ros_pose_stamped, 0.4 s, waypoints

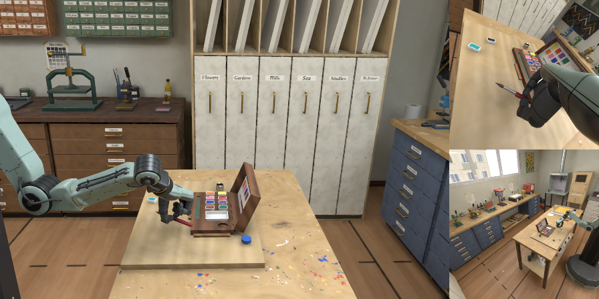R 111 -545 72, 3 5 -100, 77 -64 -1, 0, tips 23 43 128, 25 68 130, 8 54 76, -13 51 68. Base. Camera -943 -662 713, 94 -4 -35, -4 -100 1
pose: {position: {x: 0.1109, y: -0.5455, z: 0.0721}, orientation: {x: -0.905, y: -0.423, z: -0.025, w: 0.015}}
gripper: {position: 0.0000}
thumb: {thumb_x: 0.0226, thumb_y: 0.0431, thumb_z: 0.1279}
index: {index_x: 0.0250, index_y: 0.0683, index_z: 0.1304}
middle: {middle_x: 0.0082, middle_y: 0.0538, middle_z: 0.0763}
ring: {ring_x: -0.0134, ring_y: 0.0505, ring_z: 0.0680}
base: {forward: 0.0000, left: 0.0000, turn_left: 0.000}

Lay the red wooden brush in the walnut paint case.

pose: {position: {x: 0.1618, y: -0.5714, z: 0.0720}, orientation: {x: -0.961, y: -0.276, z: -0.024, w: 0.006}}
gripper: {position: 0.0001}
thumb: {thumb_x: 0.0234, thumb_y: 0.0479, thumb_z: 0.1258}
index: {index_x: 0.0257, index_y: 0.0635, index_z: 0.1279}
middle: {middle_x: 0.0082, middle_y: 0.0539, middle_z: 0.0762}
ring: {ring_x: -0.0134, ring_y: 0.0510, ring_z: 0.0676}
base: {forward: -0.0001, left: 0.0000, turn_left: 0.000}
